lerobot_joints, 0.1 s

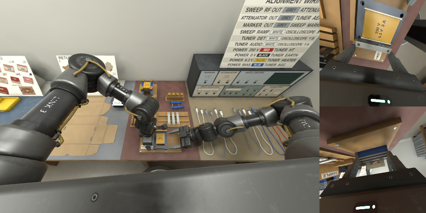R joints 63 48 -120 123 -1 -11 -132, 326 -88 48, 6 81 -58, -100 10 2, 78. L joints 88 -3 -118 118 -66 -15 114, 334 37 57, 0 0 -100, -100 8 0, 95. Torso joints 784. Base. Head -4 54. Camera 124 -5 670, 58 -5 -81, -8 -100 0
{"right_j1.pos": 62.7, "right_j2.pos": 48.0, "right_j3.pos": -120.3, "right_j4.pos": 123.4, "right_j5.pos": -1.5, "right_j6.pos": -10.7, "right_j7.pos": -132.4, "right_grip.pos": 71, "left_j1.pos": 87.7, "left_j2.pos": -2.6, "left_j3.pos": -118.1, "left_j4.pos": 118.2, "left_j5.pos": -66.2, "left_j6.pos": -14.8, "left_j7.pos": 113.8, "left_grip.pos": 86, "t1.pos": 784.1, "forward.pos": 0.0, "left.pos": 0.0, "turn_left.pos": 0.0, "pan.pos": -4.4, "tilt.pos": 54.1}

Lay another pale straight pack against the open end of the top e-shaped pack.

{"right_j1.pos": 68.9, "right_j2.pos": 51.8, "right_j3.pos": -120.3, "right_j4.pos": 129.0, "right_j5.pos": -8.9, "right_j6.pos": -14.5, "right_j7.pos": -114.5, "right_grip.pos": 100, "left_j1.pos": 87.3, "left_j2.pos": -3.8, "left_j3.pos": -117.8, "left_j4.pos": 116.5, "left_j5.pos": -66.3, "left_j6.pos": -14.4, "left_j7.pos": 113.8, "left_grip.pos": 76, "t1.pos": 784.3, "forward.pos": 0.0, "left.pos": 0.0, "turn_left.pos": 0.0, "pan.pos": -4.4, "tilt.pos": 54.1}
